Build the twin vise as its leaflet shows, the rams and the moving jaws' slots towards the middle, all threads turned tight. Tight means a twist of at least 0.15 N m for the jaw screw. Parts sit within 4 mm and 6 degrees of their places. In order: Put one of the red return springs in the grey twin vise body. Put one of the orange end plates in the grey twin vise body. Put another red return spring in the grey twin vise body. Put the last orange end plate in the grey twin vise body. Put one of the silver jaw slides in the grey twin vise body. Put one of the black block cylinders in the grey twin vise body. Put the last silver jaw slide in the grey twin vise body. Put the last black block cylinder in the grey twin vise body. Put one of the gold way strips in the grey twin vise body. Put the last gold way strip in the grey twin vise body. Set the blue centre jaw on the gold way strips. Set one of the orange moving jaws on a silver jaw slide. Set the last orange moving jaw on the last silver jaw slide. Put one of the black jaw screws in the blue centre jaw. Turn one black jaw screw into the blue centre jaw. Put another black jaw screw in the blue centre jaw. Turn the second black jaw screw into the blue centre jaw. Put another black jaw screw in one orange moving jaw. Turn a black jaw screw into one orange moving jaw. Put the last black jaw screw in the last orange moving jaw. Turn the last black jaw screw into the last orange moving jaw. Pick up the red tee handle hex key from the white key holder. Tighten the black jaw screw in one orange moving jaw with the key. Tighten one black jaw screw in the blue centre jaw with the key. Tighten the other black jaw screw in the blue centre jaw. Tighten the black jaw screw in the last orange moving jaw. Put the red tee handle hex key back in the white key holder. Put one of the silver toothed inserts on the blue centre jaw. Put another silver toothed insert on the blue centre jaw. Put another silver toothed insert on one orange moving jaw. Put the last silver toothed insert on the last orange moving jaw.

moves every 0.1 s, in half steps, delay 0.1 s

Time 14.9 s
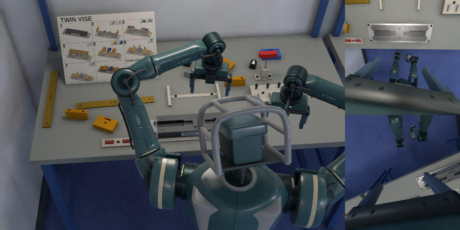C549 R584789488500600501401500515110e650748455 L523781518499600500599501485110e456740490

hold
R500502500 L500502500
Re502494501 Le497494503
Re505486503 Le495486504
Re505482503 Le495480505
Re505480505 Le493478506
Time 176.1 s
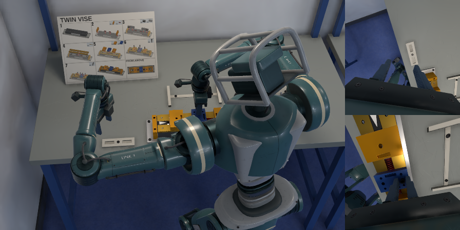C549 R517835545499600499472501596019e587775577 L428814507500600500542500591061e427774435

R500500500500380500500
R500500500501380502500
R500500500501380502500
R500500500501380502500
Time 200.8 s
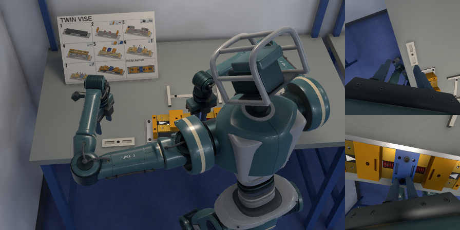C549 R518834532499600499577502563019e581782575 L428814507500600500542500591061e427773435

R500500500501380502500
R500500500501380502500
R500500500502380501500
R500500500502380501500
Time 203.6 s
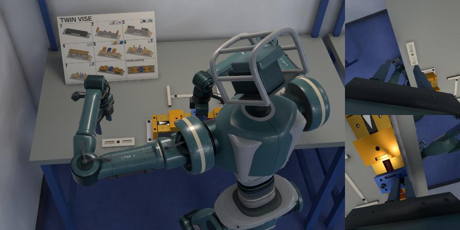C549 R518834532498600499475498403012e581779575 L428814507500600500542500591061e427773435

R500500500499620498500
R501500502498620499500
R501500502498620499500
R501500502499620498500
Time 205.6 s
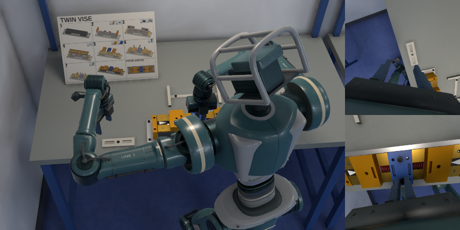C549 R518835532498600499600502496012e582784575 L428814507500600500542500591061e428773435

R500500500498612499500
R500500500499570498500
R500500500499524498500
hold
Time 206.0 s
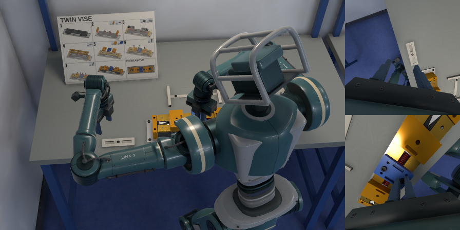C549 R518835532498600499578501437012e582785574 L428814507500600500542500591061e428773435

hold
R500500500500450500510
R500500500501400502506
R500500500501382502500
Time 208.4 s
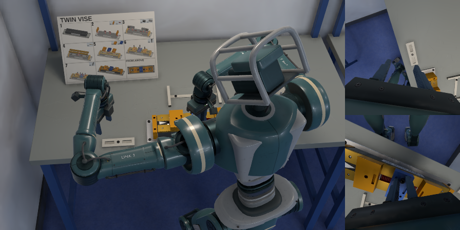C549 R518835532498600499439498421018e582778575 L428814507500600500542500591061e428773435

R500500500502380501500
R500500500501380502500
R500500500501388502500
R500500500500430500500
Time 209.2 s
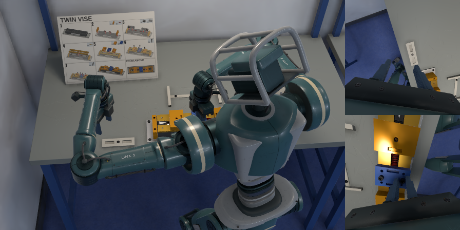C549 R518835532498600498543499410018e582778575 L428814507500600500542500591061e428773435

R500500500499600498500
R500500500499618498500
R500500500499620498500
R500500500498620499500
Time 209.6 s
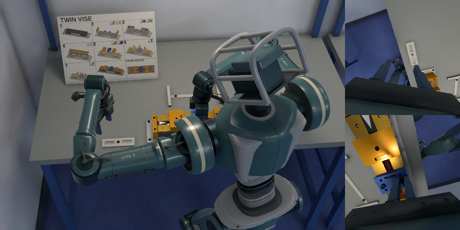C549 R518835532498600499475499403012e581778575 L428814507500600500542500591061e428773435

R500500500498620499500
R500500500498620499500
R501500502499620498500
R501500502499620498500
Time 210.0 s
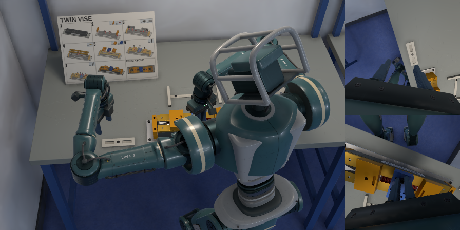C549 R518835532498600499409498460012e581779575 L428814507500600500542500591061e428773435

R501500502499620498500
R501500502498620499500
R501500502498620499500
R501500502499620498500
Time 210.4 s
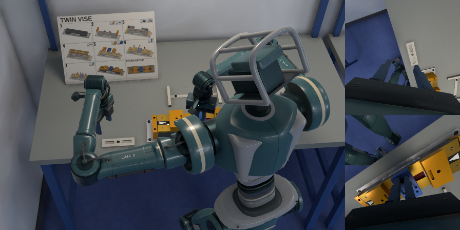C549 R518835532498600498411499546012e582781575 L428814507500600500542500591061e428773435

R501500502499620496500e498494501
R502500499499620496500 Le500502500
R502500499499620498500
R502500499499620498500
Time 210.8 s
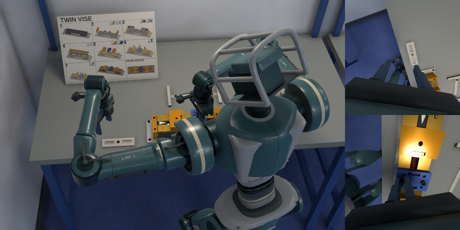C549 R518835532499600499481501598012e581780575 L428814508500600500542500591061e427773435

R502500499498620499500
R502500499498618499500
R502500499498620499500
R502500499497620497500
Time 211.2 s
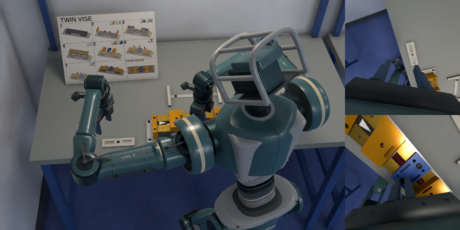C549 R518835532498600499565502576012e582781575 L428814507500600500542500591061e427773435

R502500499497620497500
R502500499499620496500
R502500499499620498500
R500500500499620498500
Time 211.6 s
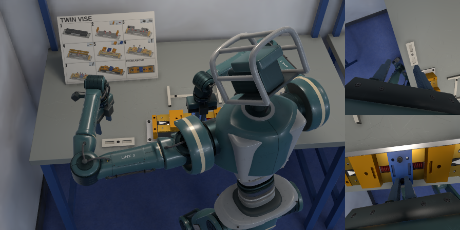C549 R518835532498600499600502496012e582783575 L428814507500600500542500591061e428773435

R500500500498610499500
R500500500498570499500
hold
hold
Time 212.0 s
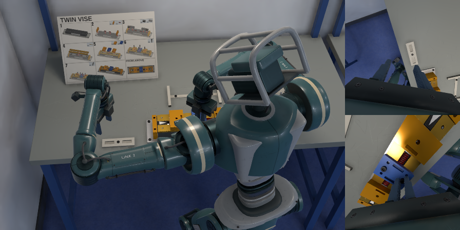C549 R518835532498600499577501437012e582784575 L428814507500600500542500591061e428773435

hold
R500500500500500500511
hold
hold
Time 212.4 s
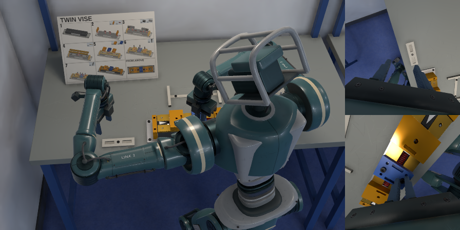C549 R518835532498600499577501437022e582784575 L428814507500600500542500591061e427773435

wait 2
R500498500
R502482501
R505456503500496500500
R525452516500482500500
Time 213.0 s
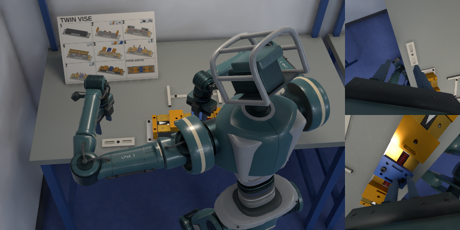C549 R519832532498600499578501437023e582782575 L428814507500600500542500591061e427773435

R560470540499464498500
R588490559499448498500
R599504566500436500500
R598512565500430500500
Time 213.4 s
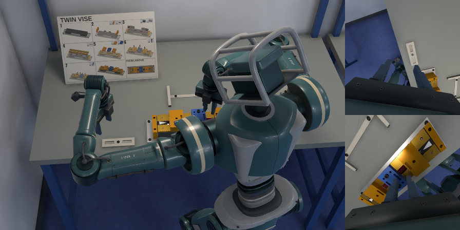C549 R530826540499600499591500458023e595780578 L428814507500600500542500591061e428773435

R598514565499424498500
R598512565499420498500
R599512566500416500500
R598514565502414499500
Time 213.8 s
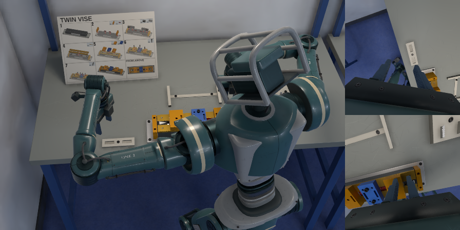C549 R554829556500600498598501520023e630782576 L428814507500600500542500591061e428773435

R598514565502414499500
R599512566500416500500
R599512566500416500500
R598512565500418500500
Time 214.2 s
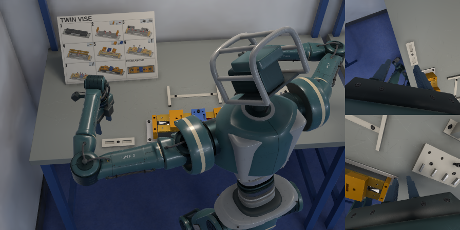C549 R576832570500600499568501574023e653781564 L428814507500600500542500591061e428773435

R598514565500422500500
R596514565500428500500
R596514565502436499500
R583518554502448499500
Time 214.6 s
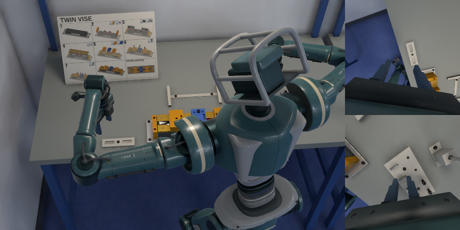C549 R597835584500600499518501598023e666780552 L428814507500600500542500591061e428773435

R560524540500462500500
R533522522500476500500
R513510509
hold
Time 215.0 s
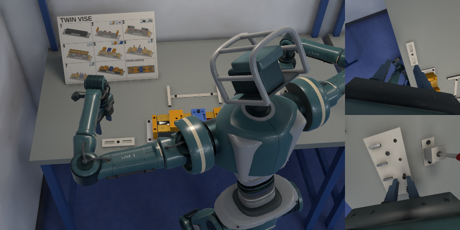C549 R608839592500600500494500600023e669779548 L428814508500600500542500591061e428773435

hold
hold
hold
R498500501
hold
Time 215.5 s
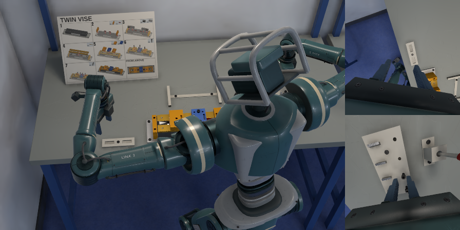C549 R608839592500600500494500600023e669779548 L428814507500600500542500591061e427773435

hold
hold
R499508502
R497516505
R499518504499500502500
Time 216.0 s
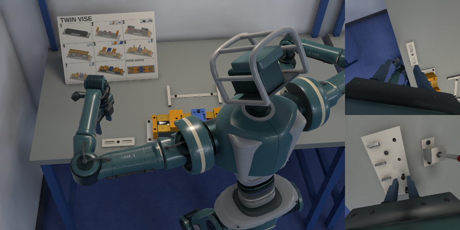C549 R608841593500600500494500600023e669780549 L428814507500600500542500591061e427773435

R501516502
R502512499
R500510500
hold
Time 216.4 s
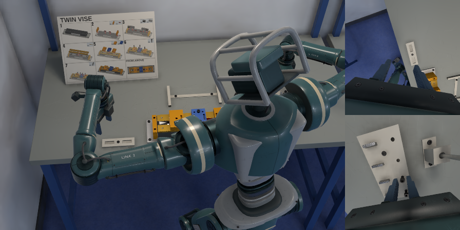C549 R608844593499600500494500600023e669780549 L428814507500600500542500591061e427773435

hold
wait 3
R502500499
hold
hold
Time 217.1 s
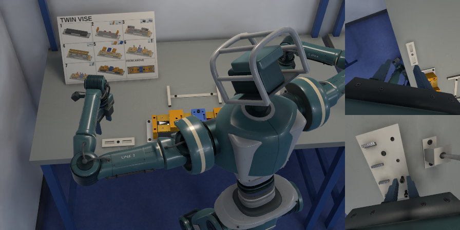C549 R608844593499600500494500600023e669780548 L428814507500600500542500591061e427773435

hold
R499500498500500500477
hold
R500500500
hold
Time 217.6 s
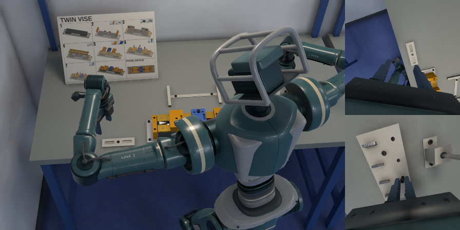C549 R608844593499600500494500600012e669780548 L428814507500600500542500591061e428773435

hold
hold
R500486500
R500458500500498500500
R482440488500478500500
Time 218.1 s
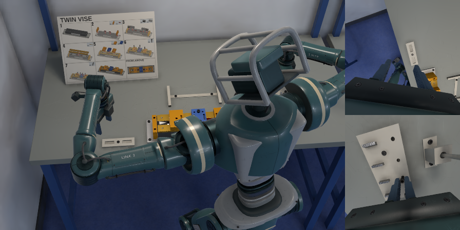C549 R608842593499600500494500600012e669780548 L428814508500600500542500591061e427773435

R454442467500444500500
R434456449499418498500e481492528
R429474445499408498500e472494535
R431484446498406501500e468498536
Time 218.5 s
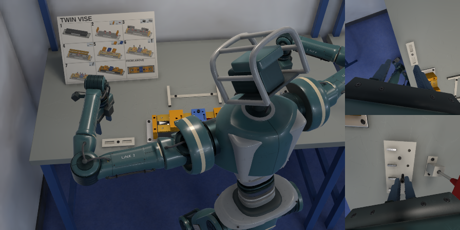C549 R598830585500600500450500587012e665778553 L428814507500600500542500591061e427773435

R434490449498406501500
R437490453498406501500
R440492454498406501500
R440490454498406501500
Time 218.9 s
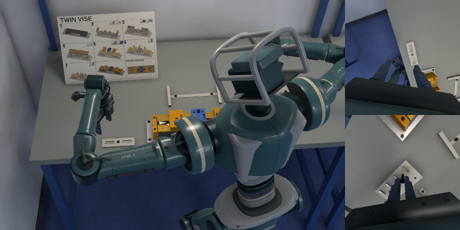C549 R584828574500600500405500533012e656779562 L428814507500600500542500591061e428773435

R442490454498406501500e446500539
R442490456498404501500e442496539
R442490456500404500500e440496537
R442492456500406500500e437498536
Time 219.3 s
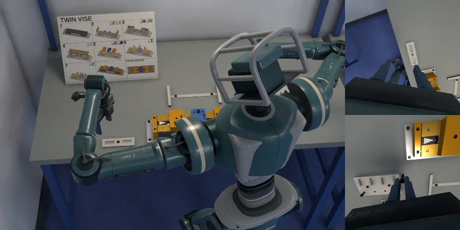C549 R571826564501600500407501462012e643779570 L428814507500600500542500591061e427773435

R440492454499406502500
R437490453498406501500
R437488451498406501500
R432490448498406501500
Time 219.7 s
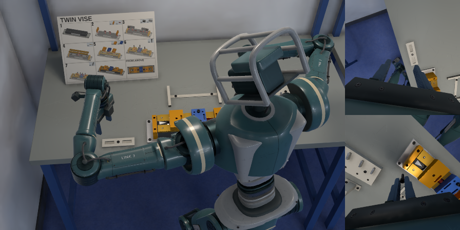C549 R558824553501600500455501411012e626779577 L428814508500600500542500591061e427774435

R427488443499406502500
R432496448499418502500
R445508459500438500500e422500503
R466514474500462500500e450500499
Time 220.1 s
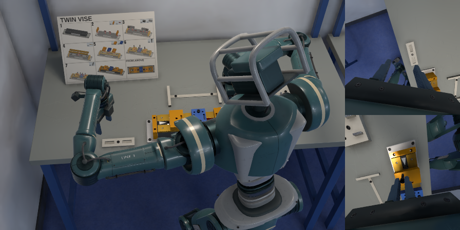C549 R543823542501600500518500402012e606779579 L428814507500600500542500591061e427774435

R486512487501484502500
hold
hold
R501500502
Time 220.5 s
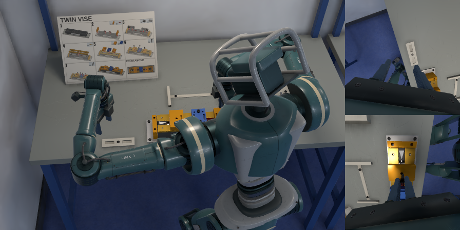C549 R540825539500600501530501404012e603779579 L428814507500600500542500591061e427774435

hold
hold
R501502502
R501504504
R501506504500502500500
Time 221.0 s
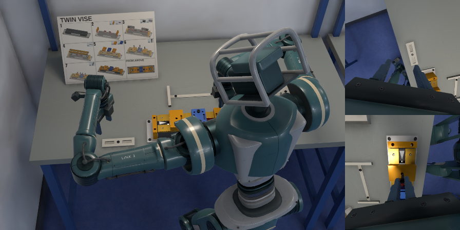C549 R540825540500600501529501404012e604780579 L428814507500600500542500591061e427774435

R501508502
R500510500
R500512500
R500512500
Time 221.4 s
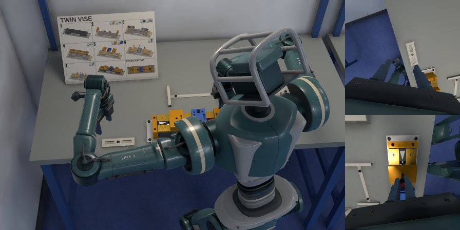C549 R540827540500600501528501404012e604781579 L428814507500600500542500591061e427774435

R500512500
R500510500
R500510500
R500512500
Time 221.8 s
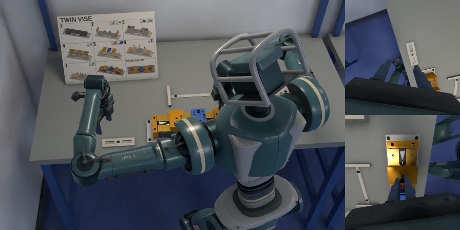C549 R540830540500600501528501404012e604782579 L428814507500600500542500591061e427774435

R500512500
R500512500
R500512500
R500510500
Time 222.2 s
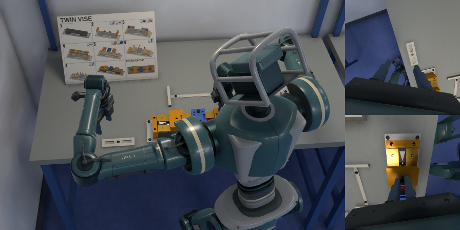C549 R540833540500600501528501404012e605784579 L428814507500600500542500591061e427774435

R500510500
R499512498
R500508500
R500500500
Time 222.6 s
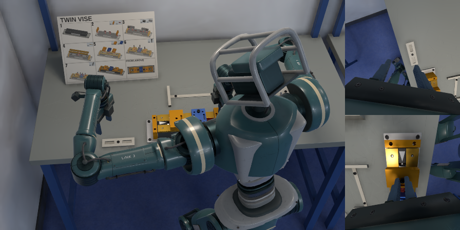C549 R540834540500600501528501404012e605784579 L428814507500600500542500591061e427774435

hold
hold
hold
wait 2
R500500500500548500500
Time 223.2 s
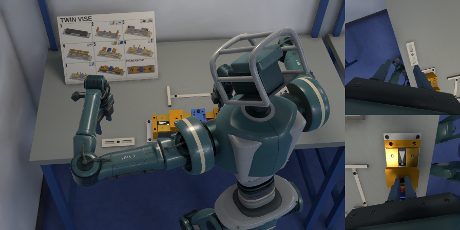C549 R540834540500600501528501404012e605784579 L428814507500600500542500591061e427774435

R500500500500598500500
R500500500500616500500
R500500500500616500500
R500500500501616502500
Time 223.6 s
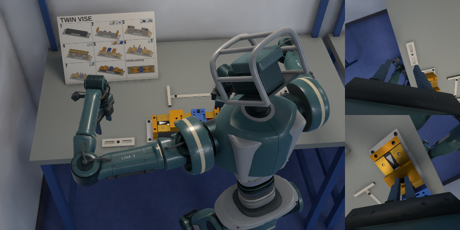C549 R540834540500600500452500412012e605786579 L428814507500600500542500591061e427774435

R500500500501618502500
R500500500500618500500
R500500500500618500500
R500500500500618500500
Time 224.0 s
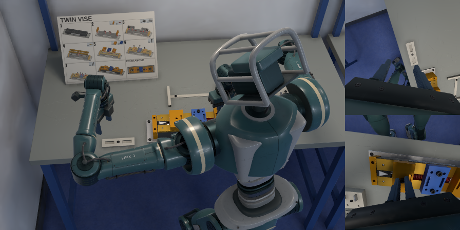C549 R540834540500600500402500482012e605788579 L428814507500600500542500591061e427774435

R500500500500616500500
R498500501500618500500
R498500501502618499500
R498500501502618499500e496502499
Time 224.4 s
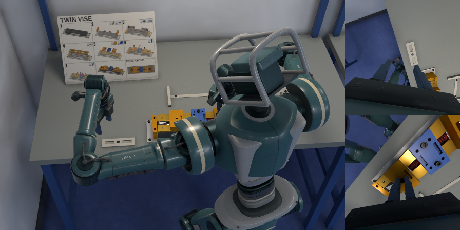C549 R540834540500600500423500564012e605790578 L428814507500600500542500591061e427774435

R498500501501618502500
R498502501501618502500
R498502501502618499500
R498502501502618499500e496492501
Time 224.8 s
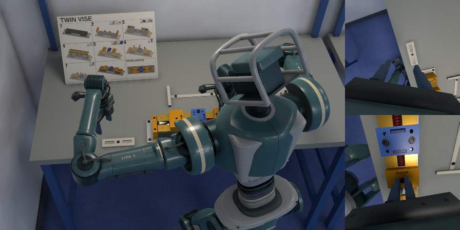C549 R540834540500600500501500600012e604792578 L428814507500600500542500591061e427774435

R498502501501618502500e503480503
R498502501501618502500
R498502501502618499500
R498502501502616499500
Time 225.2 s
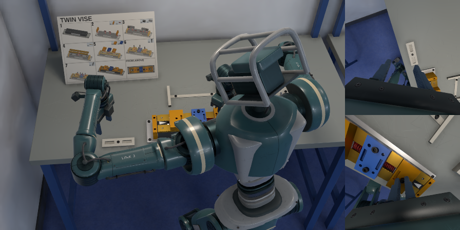C549 R540834540500600500578500563012e604790578 L428814507500600500542500591061e427774435

R498502501501616502500
R498502501501618502500e502504499
R498502501500618500500
R500502500500618500500
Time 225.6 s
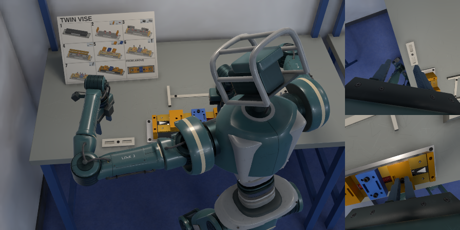C549 R540834540500600500598500480012e605791578 L428814507500600500542500591061e427774435

R500502500502610499500
R500502500500568500500
R500502500500524500500
hold
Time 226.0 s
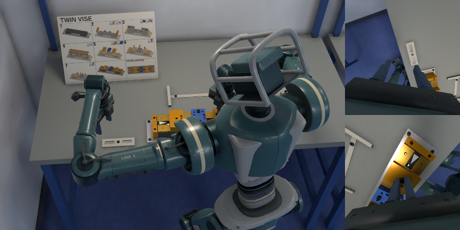C549 R540834540500600500575500433012e604793578 L428814507500600500542500591061e427774435

hold
R500502500500450500510
R500502500500400500506
R500502500500382500500
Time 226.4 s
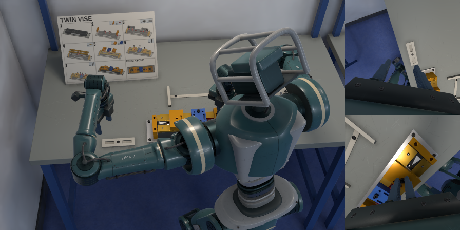C549 R540834540500600501593500463018e604792578 L428814507500600500542500591061e427774435

R500500500500380500500
R500500500500380500500
R500500500500380500500
R500498500499380498500
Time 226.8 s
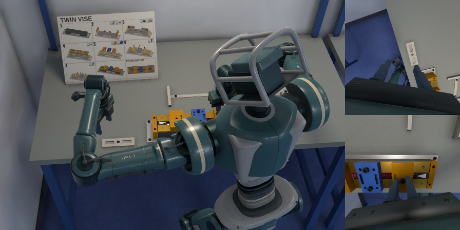C549 R540834540500600501587500550018e605790578 L428814507500600500542500591061e427774435

R500498500499380498500
R500500500498380501500
R500502500498382501500
R500500500500380500500
